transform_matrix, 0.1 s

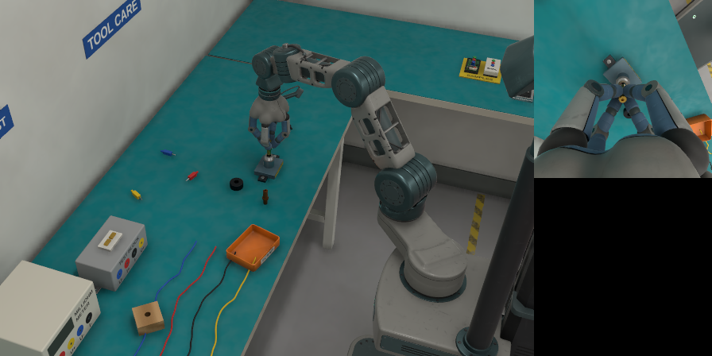R 579 -305 101, 0 0 -100, -9 100 0, 7, tips 0 -13 157, 12 0 158, 0 13 157, -14 0 157. Camera 83 1128 1275, 25 -71 -65, -94 -33 0
matrix: -0.996 -0.091 -0.002 0.579 -0.091 0.996 -0.001 -0.305 0.003 -0.001 -1.000 0.101; gripper: 0.007; thumb: 0.000 -0.013 0.157; index: 0.012 0.000 0.158; middle: 0.000 0.013 0.157; ring: -0.014 0.000 0.157

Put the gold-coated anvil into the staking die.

matrix: -0.996 -0.089 -0.002 0.579 -0.089 0.996 0.001 -0.305 0.002 0.001 -1.000 0.097; gripper: 0.000; thumb: 0.000 0.004 0.147; index: -0.014 -0.002 0.142; middle: 0.000 -0.011 0.142; ring: 0.012 -0.002 0.141
